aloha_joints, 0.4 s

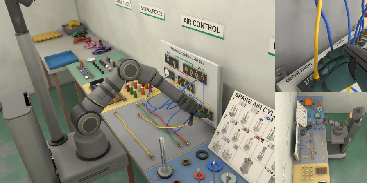R joints -4 48 -17 93 -86 -38 -19, 630 -19 86, 77 -22 -60, 0 94 -34, 22, tips 13 22 104, 18 57 105, 3 56 105. Torso joints 581. Base. Camera -82 -921 881, 34 81 -48, 89 -44 -12
[-0.066, 0.830, -0.303, 1.620, -1.498, -0.665, -0.324, 0.28, 0.013, 0.022, 0.104, 0.018, 0.057, 0.105, 0.003, 0.056, 0.105, 0.581, 0.000, 0.000, 0.000]

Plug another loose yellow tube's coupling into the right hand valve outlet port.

[0.072, 0.903, -0.209, 1.769, -1.006, -0.971, -1.166, 0.28, 0.013, 0.022, 0.104, 0.018, 0.057, 0.105, 0.003, 0.056, 0.105, 0.581, 0.000, 0.000, 0.000]
